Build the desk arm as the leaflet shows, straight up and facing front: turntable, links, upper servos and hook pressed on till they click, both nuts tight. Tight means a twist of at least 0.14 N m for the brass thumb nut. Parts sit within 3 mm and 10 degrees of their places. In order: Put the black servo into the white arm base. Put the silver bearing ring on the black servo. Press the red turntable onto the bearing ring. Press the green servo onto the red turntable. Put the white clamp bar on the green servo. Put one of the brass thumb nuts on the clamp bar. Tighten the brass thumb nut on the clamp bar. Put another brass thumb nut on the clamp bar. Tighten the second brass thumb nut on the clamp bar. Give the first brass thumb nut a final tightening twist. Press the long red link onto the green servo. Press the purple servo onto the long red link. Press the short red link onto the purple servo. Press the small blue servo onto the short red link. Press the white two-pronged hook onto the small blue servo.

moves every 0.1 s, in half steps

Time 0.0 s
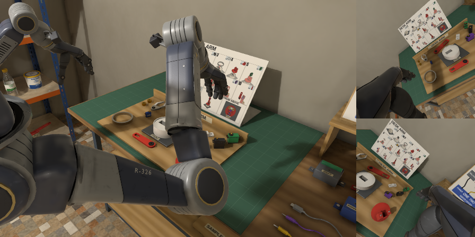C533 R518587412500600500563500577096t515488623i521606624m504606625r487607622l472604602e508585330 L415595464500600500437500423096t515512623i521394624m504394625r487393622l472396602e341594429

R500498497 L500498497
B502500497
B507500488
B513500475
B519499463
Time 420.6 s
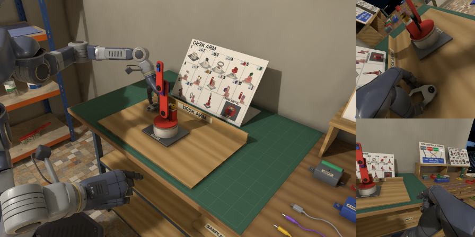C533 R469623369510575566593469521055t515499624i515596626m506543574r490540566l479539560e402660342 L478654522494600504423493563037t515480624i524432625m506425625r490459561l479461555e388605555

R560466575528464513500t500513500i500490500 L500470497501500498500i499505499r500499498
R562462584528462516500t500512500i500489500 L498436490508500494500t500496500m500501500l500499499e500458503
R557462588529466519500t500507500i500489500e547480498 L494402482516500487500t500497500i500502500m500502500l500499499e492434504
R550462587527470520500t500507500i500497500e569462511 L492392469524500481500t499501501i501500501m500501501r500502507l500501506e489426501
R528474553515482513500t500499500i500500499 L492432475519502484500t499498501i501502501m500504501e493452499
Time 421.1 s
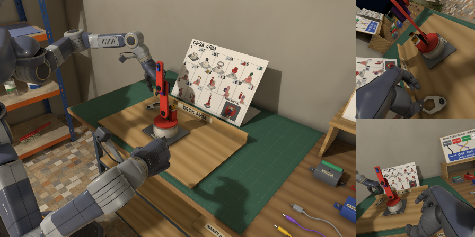C533 R483612393474555580587477544035t515514624i515583626m506543574r490540566l479539560e421650341 L478633518505598517422493562027t515474624i524437625m506428625r491460563l478460557e386592556

R507490519t500504500i500494500l500500499 Li500503501m500504501
R499498502t501519497i502477497m500500498r500500498l500500498 Lt500496500i500505500m500505500
Rt501500500i500499500m501500500r501500500l501500500 L497500500t500495500i500506500m500505500
R497500497500500500500t500495500i499505500m500500501r500500501 Li500506500m500505500
Ri499510501r500500501l500500501 Lt500496500i500506500m500505500
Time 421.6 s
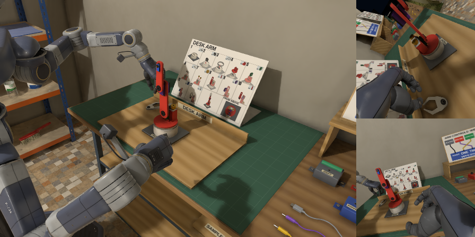C533 R484611393474554580587477544030t515516624i515578625m506543574r490540566l479539560e424649342 L478633517506598518422493563013t515468624i524444626m506436626r490460566l478461560e386590556

Lt500496500i500506500m500505500
Lt500496500m500505500
Lt500496500m500505500
Li500500499m500503500
R491502489497504497500 L498510506496506502500t500508500i500486500m500492500
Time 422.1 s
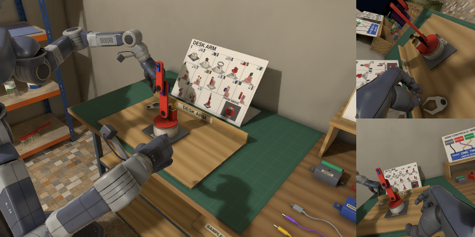C533 R483612393474554580587477544032t515514624i515579625m506543574r490540566l478539560e424649342 L478633518506598518423493563003t515463624i524449625m506442626r490460566l478461560e386591556

R478510473491510495500 L499526517489514507500t500518500i500476500m500483500
R464518453484520491500 L499540526485522508500t500523500i500477500m500478500
R451526435476528488500 L499548528484528510500i500482500
R444530427473530485500 L499544526484524510500
R443532425472532484500 L499532520486518507500i500495500
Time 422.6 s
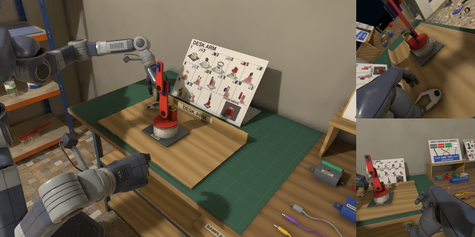C533 R473619377499570571593474527032t515514624i515579625m506543574r490540566l478539560e411655340 L478644524500600503438498578053t515487624i524420626m506419626r490460566l478461560e389603555

R448530432476528485500 L498520512492510504500
R454524443482524487500 L499508504499504502500e507496498
R465518457487518491500 Le503490500
R476514469490512494500
R486508483493506496500 L498498499
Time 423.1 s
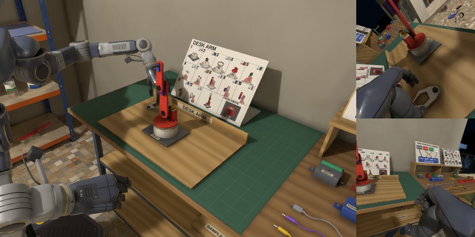C533 R464625364519579558594467513032t515514624i515579625m506543574r490540566l478539560e399662344 L478646525499600501441498580054t515488624i524419626m506419626r490460566l478461560e390604555

R494502495 L498498499
R498500499
R498500499500500500500
hold
L498504499
L498516499498500499500
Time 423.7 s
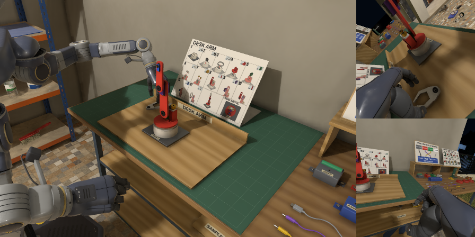C533 R464625363520579558594467513032t515514624i515579625m506543574r490540566l478539560e398662344 L478647525499600501441498580054t515488624i524419626m506419626r490460566l478461560e390605555

L497524500
L497528500
L497528500
L498526499
L498520499
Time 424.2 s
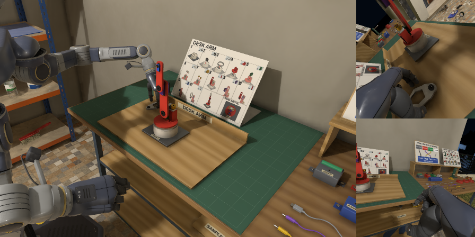C533 R464625363519579558594467513032t515514624i515579625m506543574r490540566l478539560e398662344 L478654525499600500441499580054t515488624i524419626m506419626r490460566l478461560e390609554

L498512499
L497506500
hold
hold
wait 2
L498502499t500495500i500504500m500504500
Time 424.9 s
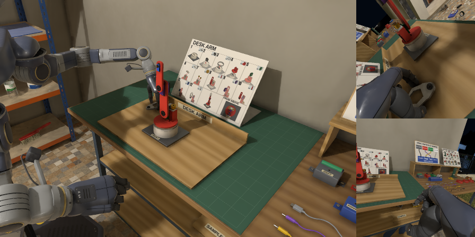C533 R464625363519579558594467513032t515514624i515579625m506543574r490540566l478539560e398662344 L478656525499600500441500580054t515488624i524419626m506418625r490460566l478461560e389611554

Lt500494500i500505500m500505500
L499502502t500494500i500505500m500505500
Lt500496500i500506500m500505500
Lt500501500i500506500m500505500
Li500506500m500501500
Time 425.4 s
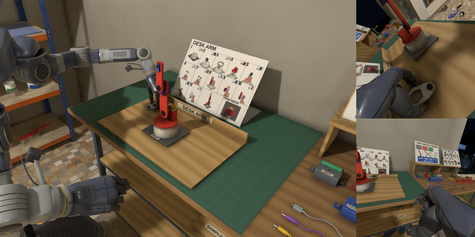C533 R464625363519579558594467513032t515514624i515579625m506543574r490540566l478539560e398662344 L478656525500600500441500581045t515484625i524426626m506422626r490460566l478461560e390611554

Lt500496499i499502499m500501499l501500499
L496502502502498501500t501490499i499503499m500503499r500499498l501500498
Lt501485498i499505499m500505499r500500497l501500497
L499502502i499507499m500506499
Li499508499m500507499r500500497l500500497
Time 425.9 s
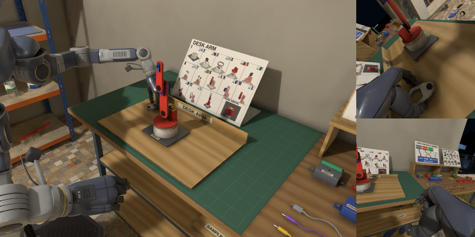C533 R464625363519579558594467513032t515514624i515579625m506543574r490540566l478539560e398662344 L478656525499600500440499580042t515481624i524425625m506422625r491460563l479461557e389611554

Li499509499r500500497
Lr500500497l500500498
Lr500500497l501499498
hold
Lr500499497l500499498
L499498502
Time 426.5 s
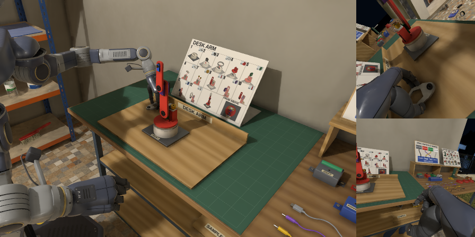C533 R464625363519579558594467513032t515514624i515579625m506543574r490540566l478539560e398662344 L478656525499600500440499580042t516481624i524426626m506422625r491460559l479459553e390611554

L499494502
L497488500t500487498i499507499r499499499l500499498
L497484500e502488501
L498480499t500489498i500506499m500505499r499499499e502486501
L498476499t500491498i500505499m500504499r500498499e502486501
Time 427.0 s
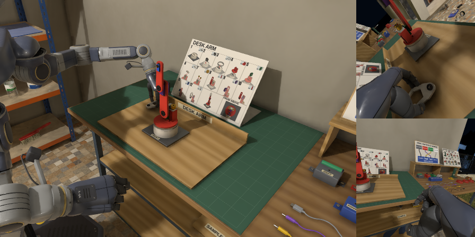C533 R464625363519579558594467513032t515514624i515579625m506543574r490540566l478539560e398662344 L478653525499600501440499580041t515481624i524427626m506423625r490459557l478458551e390608554

L498474499e502484501
L498476499
L497484500t501489498
Lt501487498i499505499m500505499
Lt502486498i499506499m500506499
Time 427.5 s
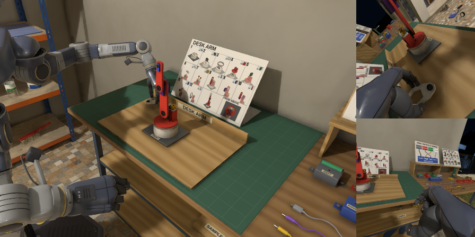C533 R464625363519579558594467513032t515514624i515579625m506543574r490540566l478539560e398662344 L478648525499600501440499580042t515482624i524427626m506423625r490457556l478458551e390606555

hold
hold
Lt501487498e507524495
Lt500493499i500506499m500505499e508544491
Lt499495499i500506499m500505499e512552486
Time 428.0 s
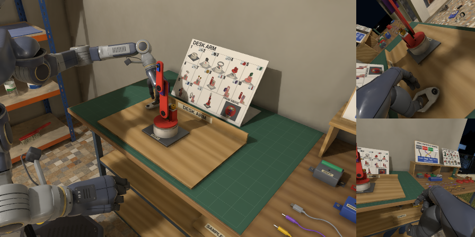C533 R464625363519579558594467513032t515514624i515579625m506543574r490540566l478539560e398662344 L478648525499600500440499580021t516468622i523434624m506429624r490457556l478458551e390611554

Lt499503502i501502501m500503501r500503510l500503509e512542486
Lt499504502i500501501m500502501
Lt499502502i500502501m500502501
Lt500498501i500504501m500504501
Lt500496500i500504500
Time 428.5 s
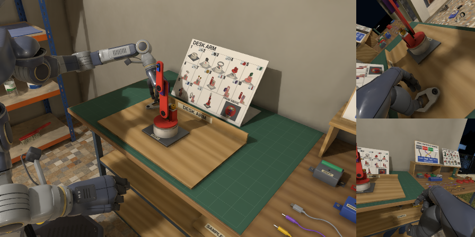C533 R464625363519579558594467513032t515514624i515579625m506543574r490540566l478539560e398662344 L478648525499600500440499580017t515469624i524439626m506434625r490460566l478461560e392616552

Lt500495500i500506500m500505500
Lt500495500i500506500m500506500l501500500
Li500506500m500506500
Lt500496500i500506500m500505500
Lt500496500m500506500
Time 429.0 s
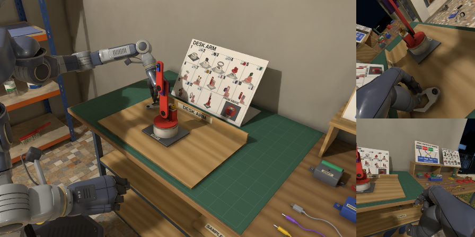C533 R464625363519579558594467513032t515514624i515579625m506543574r490540566l478539560e398662344 L478648525499600500440499580003t515462624i524447626m506443626r490460566l479461560e392616552

L497496500502498501500t500506500i500491499m500495500
L499486502510494506500t500516500i500483500m500485500
L500480503515492510500t500523500i501478500m500477500
L500486500509494508500t500520500i500478500m500481500
hold
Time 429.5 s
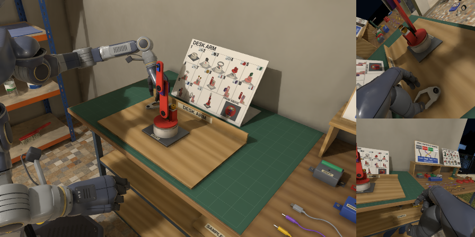C533 R464625363519579558594467513032t515514624i515579625m506543574r490540566l478539560e398662344 L478645526493599508437490577042t515482625i524426626m506423626r490460566l479461560e394611552

hold
hold
hold
L497510500
L496520502
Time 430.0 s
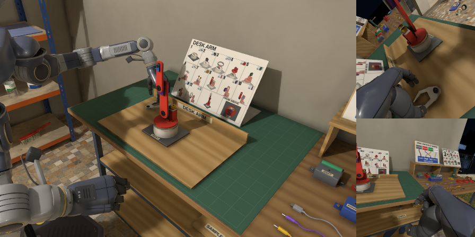C533 R464625363519579558594467513032t515514624i515579625m506543574r490540566l478539560e398662344 L478646526493599508437490577054t515487625i524419626m506419626r490460566l479461560e394612552

L496526502
L496528502
L496528502
L496524502
L496516502
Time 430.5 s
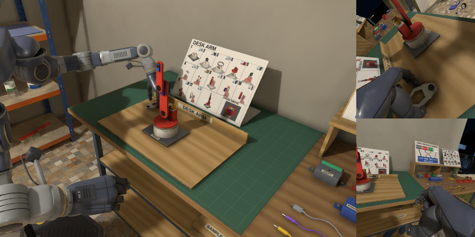C533 R464625363519579558594467513032t515514624i515579625m506543574r490540566l478539560e398662344 L477654526493599508437490577054t515487625i524419626m506419626r490460566l479461560e392616552

L497510500
hold
Lm500499500
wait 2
L499502502
Lt500496500i500504500m500504500
Lt500495500i500505500m500505500
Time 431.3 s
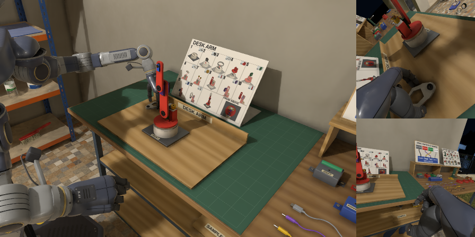C533 R464625363519579558594467513032t515514624i515579625m506543574r490540566l478539560e398662344 L477655526493600507437490577053t515487625i524419626m506420625r490460566l479461560e392617552

Lm500505500
Lt500496500i500505500m500505500
L497502503t500496500i500505500m500505500
Lt500496500i500506500m500505500
Lt499495500i500506500m500499500
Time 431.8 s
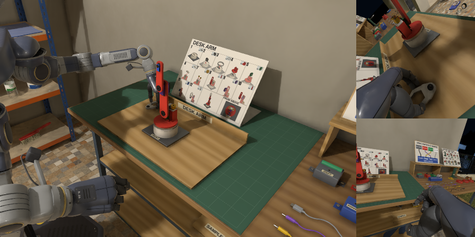C533 R464625363519579558594467513032t515514624i515579625m506543574r490540566l478539560e398662344 L477655526493600507437490577041t516481625i524424626m506427626r490460566l479461560e392617552

Li499506500m500499500
Lt500495500i500506500
Lt500494500i500507500
Li500502500
Lt500497499i499504499m500501500
